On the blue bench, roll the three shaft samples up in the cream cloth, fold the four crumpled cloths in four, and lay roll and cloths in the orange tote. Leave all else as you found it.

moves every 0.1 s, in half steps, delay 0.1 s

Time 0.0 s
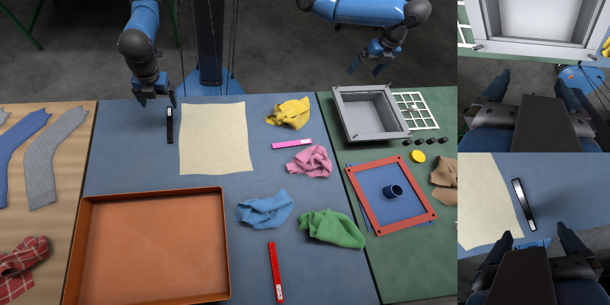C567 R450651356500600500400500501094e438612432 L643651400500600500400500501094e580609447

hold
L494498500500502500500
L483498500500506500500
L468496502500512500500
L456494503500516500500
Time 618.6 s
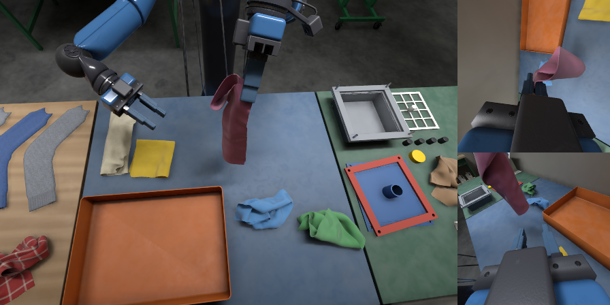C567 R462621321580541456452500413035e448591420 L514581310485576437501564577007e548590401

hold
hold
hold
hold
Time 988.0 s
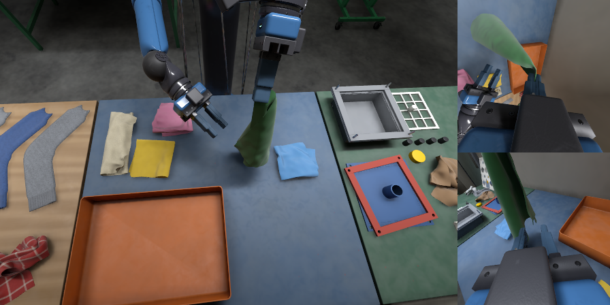C567 R503624316571534439435500424030e442590429 L520580309489577437501437423002e548590400

R520508486 L500498500501498502500
R521512483
R522512480 L500500500500500500500
R522512480
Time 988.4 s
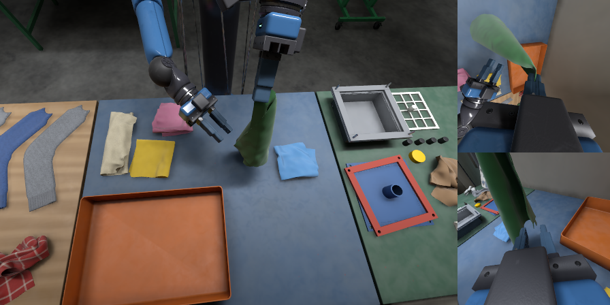C567 R507626313571534439435500424027e442590424 L520579309489577437502437422002e548590399

R522510480
R523510482
R519508484
R514506488
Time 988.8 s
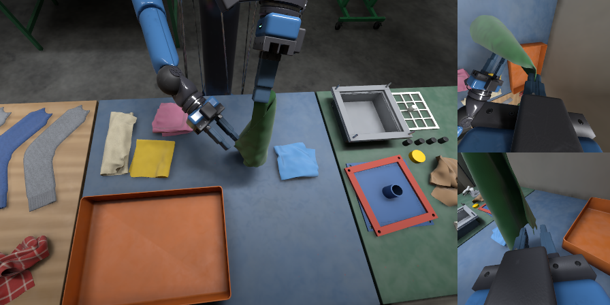C567 R512629309571534439435500424027e444591418 L520579309489577437501437422002e548590399

R510504492
R507504495
hold
R502500499
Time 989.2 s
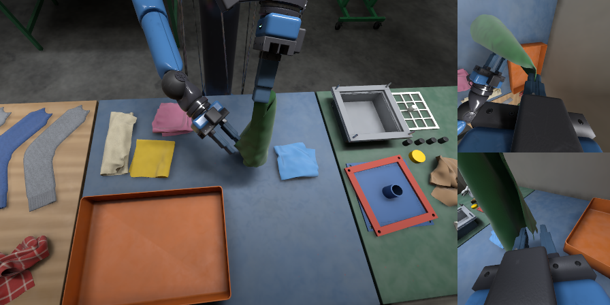C567 R514630307571534439435500424027e445591415 L520580309489577437501437422002e548590400

hold
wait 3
R503500497500500500495
R507502495500500500483
R507502495
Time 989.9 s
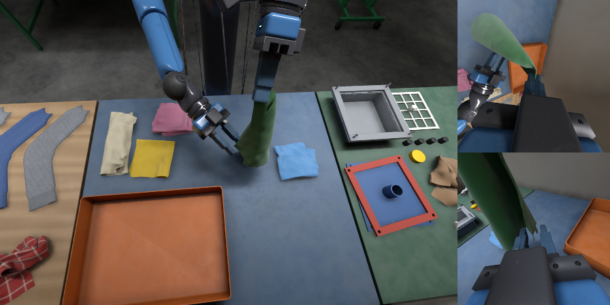C567 R515630306571534439435500424027e445591415 L520579309489577437501437422002e548590400

hold
hold
R498500501500500500490
hold
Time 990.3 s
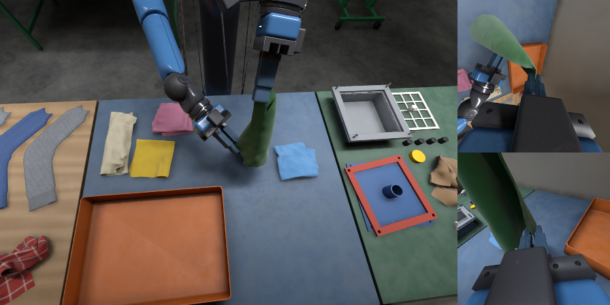C567 R516631305571534439435500424003e446591414 L520580309489577437501437422002e548590400

hold
hold
hold
hold
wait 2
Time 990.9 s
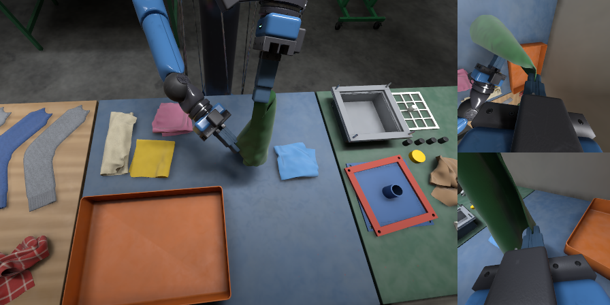C567 R515631305571534439435500424002e445591414 L520580309489577437501437422002e548590400

R498498501498498501500 L503498501499502498500
R496498501497496503500 L504498500500506494500
R494496502496496506500 L505500502500510489500
R491494504496494506500 L508498503499512487500
R488494503494490507500 L510498503500516485500
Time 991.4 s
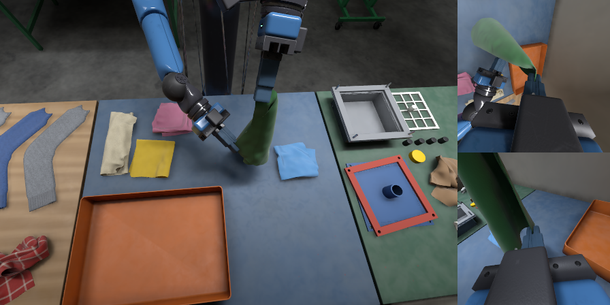C567 R515630306572535440436497423002e445591414 L521579309490577437495437423002e548590399

R486492501493488509500 L512498502500520483500
R486490501494488511500 L512498502499520481500
R486492501493490509500 L513498501500520478500
R486492503493490509500 L513498501500520478500
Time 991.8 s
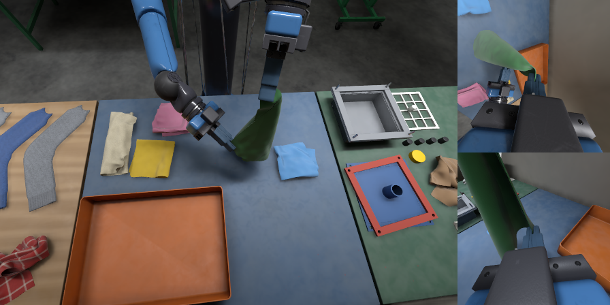C567 R512629306574537444443489418002e445591414 L523579310491578438477438425002e548590399

R486490503493488509500 L512498502500520478500
R487490501494488511500 L512498502500520478500
R487490501494488511500 L511498500499520481500
R486488501493488509500 L511498500499522481500
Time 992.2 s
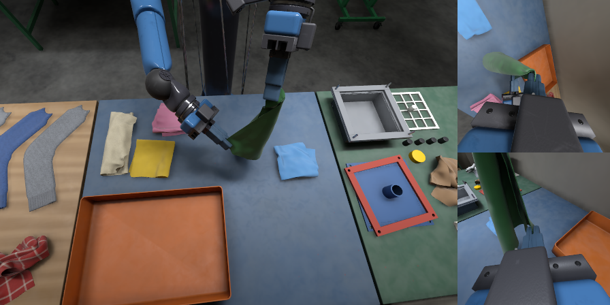C567 R509627307576540448451481415002e445591414 L526579310495579439456444430002e548589398

R486488501493490509500 L511500500500522478500
R487490501493490509500 L511500500500520478500
R490490502493490509500 L511500500499520481500
R490490502495490509500 L509498501497522482500
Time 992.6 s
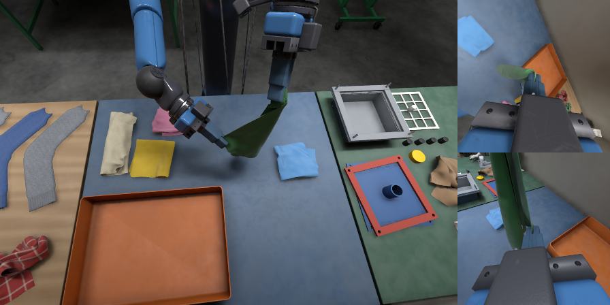C567 R506624307577543452460474412002e446591413 L528579310497580440437452439002e548589398

R490490502495490509500 L509498501499522481500
R490490502494492507500 L509500501499522481500
R489492500494492507500 L509500501499522481500
R489492500495492509500 L509500501499522481500
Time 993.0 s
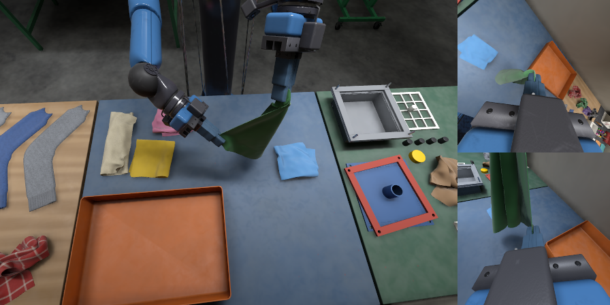C567 R504622307577545456468467411002e446591412 L530579310498580440422461452002e549590398

R492490501495490509500 L509500501500522483500
R491490504495490509500 L509500501498522484500
R490490502494492507500 L510500503497522482500
R490492502494492507500 L508500503499522481500
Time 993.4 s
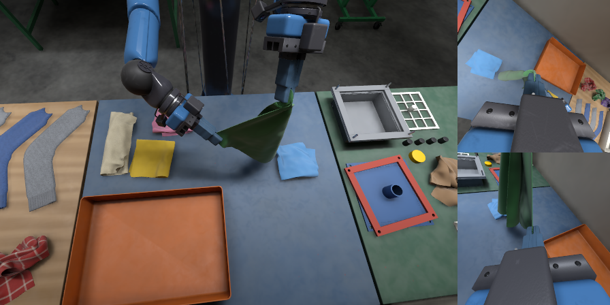C567 R502620308578548459477462410002e446591411 L532580310498580439410472466002e549590399

R491492504497490508500 L507500501499520481500
R491490504495490509500 L507500501499520481500
R490490502495492509500 L509502501497522482500
R490490502494492507500 L510502503497522482500
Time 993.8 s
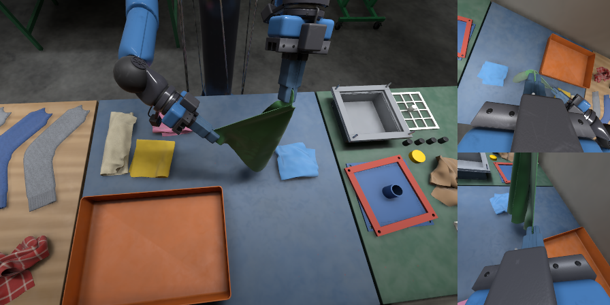C567 R500618308577551462485457411002e446591410 L533580310499579439403485482002e550590400

R491490504494492507500 L508502503499522481500
R491490504495494509500 L508502503499522481500
R491490504497496510500 L508502503498522484500
R491490506497500510500 L508502503496524484500
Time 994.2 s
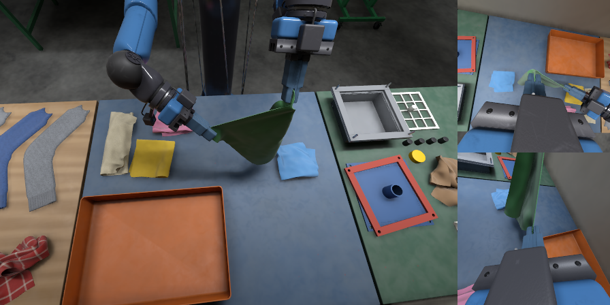C567 R497615309576555465493453412002e446591409 L535581311499579438400500502002e551590403

R491490506498504512500 L508504503497524486500
R491490506498506512500 L509504505497524486500
R491490506498506512500 L509504505495524487500
R492490507498506512500 L506504504495526487500
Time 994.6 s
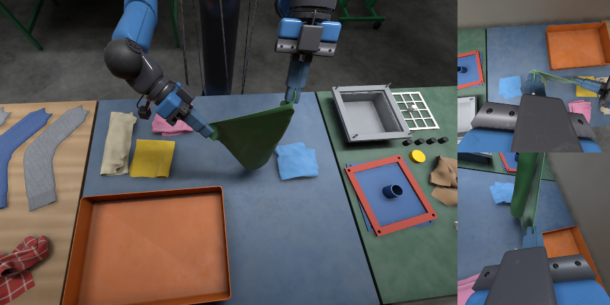C567 R496614310571560462494452413002e446591410 L537582311496578437402510518002e552591406

R494490507498506512500 L504506505497526486500
R493490505498506512500 L504506505497526488500
R491490506498506512500 L507506506497524488500
R492490507498506512500 L507506506497524486500
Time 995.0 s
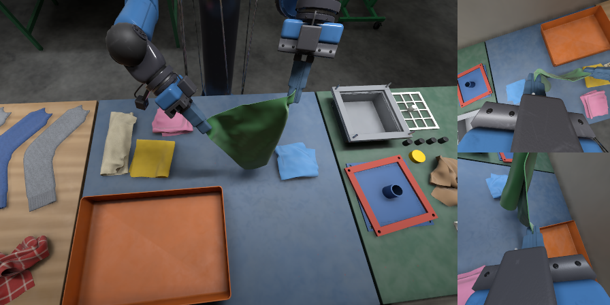C567 R494611311563565458494450414002e446591413 L538583312491576436409520536002e553591409

R493490509498506512500 L507506506497526486500
R493490509498506512500 L507506508497526486500
R494490507498506512500 L506508509495524487500
R494490507498506512500 L505508507495524487500
